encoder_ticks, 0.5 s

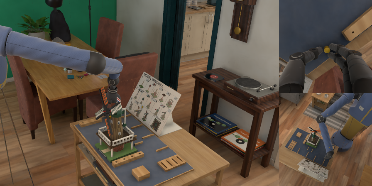R joints 76 15 -106 76 -67 -6 2, 786 3 35, -4 2 -100, -86 52 5, 18, tips 0 -21 176, 15 21 178, -15 18 178. Torso joints 924. Base. Camera 332 -1804 1126, 30 84 -44, 95 -32 4
2911,2218,837,2910,1282,1979,2073,18,0,-21,176,15,21,178,-15,18,178,924,0,0,2048

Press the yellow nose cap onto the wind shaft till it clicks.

2910,2218,837,2909,1282,1982,2071,0,0,-16,177,15,15,178,-15,10,178,924,0,0,2048
